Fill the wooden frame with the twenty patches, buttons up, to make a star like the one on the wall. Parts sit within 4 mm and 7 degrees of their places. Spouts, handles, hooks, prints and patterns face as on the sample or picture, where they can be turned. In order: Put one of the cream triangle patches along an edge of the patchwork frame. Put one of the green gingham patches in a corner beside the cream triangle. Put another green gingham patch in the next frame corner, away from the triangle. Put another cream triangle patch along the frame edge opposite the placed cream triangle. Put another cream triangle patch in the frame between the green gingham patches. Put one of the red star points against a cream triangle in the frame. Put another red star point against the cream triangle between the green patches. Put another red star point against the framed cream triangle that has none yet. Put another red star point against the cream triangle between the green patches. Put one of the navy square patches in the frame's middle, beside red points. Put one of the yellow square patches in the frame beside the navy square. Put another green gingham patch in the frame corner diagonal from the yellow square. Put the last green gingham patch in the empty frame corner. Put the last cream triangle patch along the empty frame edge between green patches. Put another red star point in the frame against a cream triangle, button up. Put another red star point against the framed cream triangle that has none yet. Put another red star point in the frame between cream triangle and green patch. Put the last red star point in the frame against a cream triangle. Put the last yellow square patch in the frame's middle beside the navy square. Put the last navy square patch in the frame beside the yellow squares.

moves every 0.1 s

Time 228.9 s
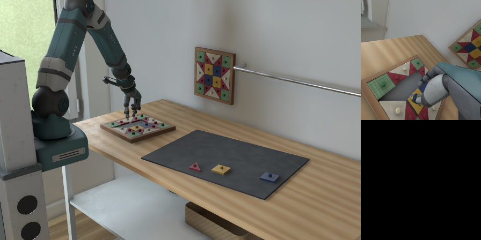C520 R447660705481598494561517577012t516527624i515567625m507543574e415538632

R535496465496538517500
R534497464496538516500
R533498463496539515500
R532499463495539514500
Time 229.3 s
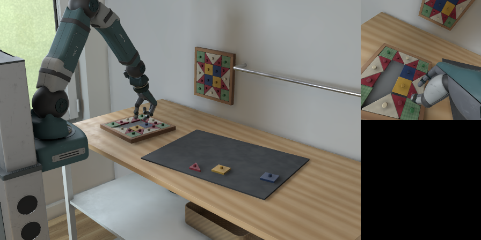C520 R459658692458591506586537533012t516527624i515567625m507543574e420537627

R530499463495539514500
R529499462495540513500
R528499461495540512500
R526500461494540511500
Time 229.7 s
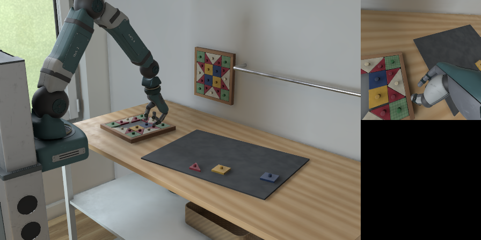C520 R470658677451583527582554481012t516527624i515567625m507543574e425537622

R525500462494540511500
R524500463493540511500
R523500463492540510500
R522500463492540510500
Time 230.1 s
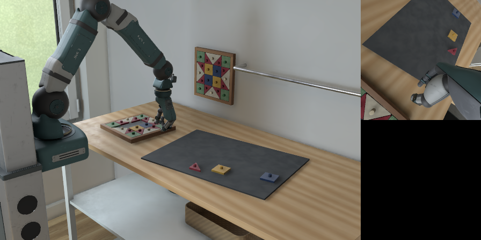C520 R480657662460580545548560436012t516527624i515567625m507543574e430538618

R520500464491539509500
R520501465490539509500
R519501467489538508500
R519500468489538508500
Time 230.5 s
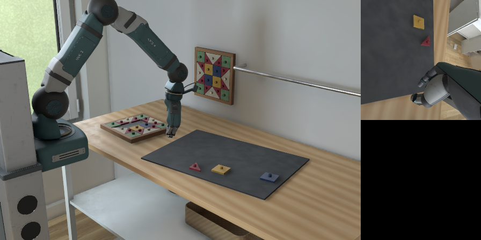C520 R489657647478582552498553415012t516527624i515567625m507543574e437541614

R518500468488537508500
R518501468487536508500
R518501468486536507500
R518501468485536507500
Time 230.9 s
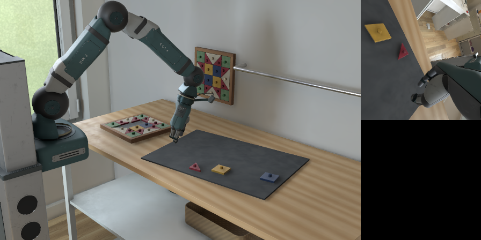C520 R498658633494590543449535422012t516527624i515567625m507543574e446545611

R518502468484535508500
R519504468484533508500
R518505470484530507500
R516505472485527506500
